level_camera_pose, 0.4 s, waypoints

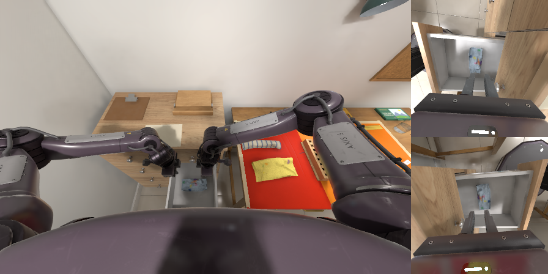R -5 670 251, -11 99 9, 1 9 -100, 22. L -149 670 250, 10 99 8, 0 -8 100, 22. Base. Head 0 56. Camera 1516, 0 83 56, 100 0 0
R499667313489599509501509400022 L463668312510599508500492600022 B500500500 E500500

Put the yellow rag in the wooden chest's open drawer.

R498667313490599509501509400022 L463668313510599508500492600022 B475465500 E499500
